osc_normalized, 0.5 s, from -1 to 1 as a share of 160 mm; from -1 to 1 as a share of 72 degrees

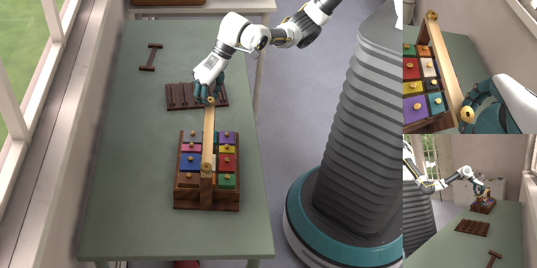R 536 -381 181, 0 0 -100, 99 -14 0, 21, tips 14 28 124, 24 64 125, 6 64 126, -9 40 60, -21 40 54. Base. Camera 1321 266 1030, -54 -47 -70, -66 75 0

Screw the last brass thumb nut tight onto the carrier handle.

[0.002, 0.002, 0.000, 0.003, -0.005, -0.749, 0.87, 0.000, 0.000, 0.000, 0.000, 0.000, 0.000, 0.000, 0.000, 0.000, 0.000, 0.006, -0.007, -0.003, 0.009, -0.013, 0.000, 0.000, 0.000]
